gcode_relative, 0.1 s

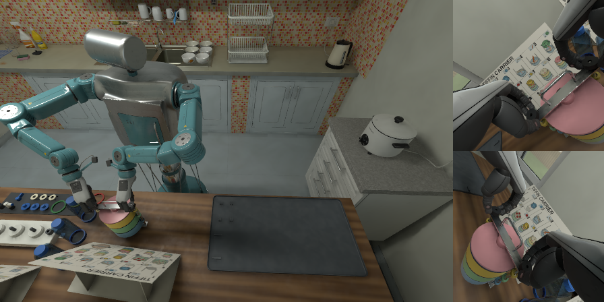R 479 -82 208, 0 0 -100, 81 58 -1, 19, tips 14 31 124, 21 64 125, 4 66 125. L 448 71 209, 0 0 -100, -98 -20 0, 19, tips 16 -30 124, 22 -66 126, 4 -64 125. Base. Camera 773 548 991, -66 -13 -74, -19 98 0

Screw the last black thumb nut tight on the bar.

T1 G91 G1 X1.0 Y1.1 Z0.1 A0.1 B0.0 C-11.3 S4.4
T2 G91 G1 X-1.1 Y0.7 Z0.0 A-0.2 B0.4 C-11.5 S4.0
T2 M100 (thumb) 0.0 -0.1 -1.0
T2 M100 (middle) -0.2 1.3 -0.9
